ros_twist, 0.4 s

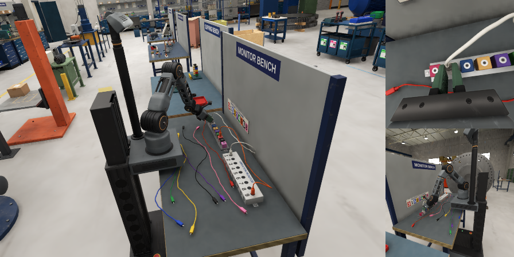R 437 337 70, 72 -1 -70, -1 -100 0, 13. Base. Camera 104 -1137 853, 12 86 -49, 98 -18 -8

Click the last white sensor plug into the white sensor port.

twist: {linear: {x: 0.002, y: 0.001, z: -0.026}, angular: {x: 0.00, y: 0.03, z: 0.01}}
gripper: {position: 0.000}
cmd_vel: {linear: {x: 0.000, y: 0.000}, angular: {z: -0.002}}
